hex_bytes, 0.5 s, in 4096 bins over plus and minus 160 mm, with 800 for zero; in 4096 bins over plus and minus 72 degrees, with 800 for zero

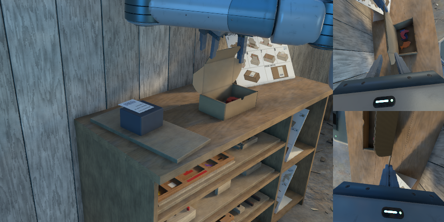R 349 404 1496, 1 100 0, -68 0 73, 2. L 169 312 1280, 5 83 56, 65 40 -65, 45. Base. Camera 583, 1 41 91, 100 -3 0

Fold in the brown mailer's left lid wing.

7F7806807800800800FF36BF711A0A5ED5F07EAA54800800800
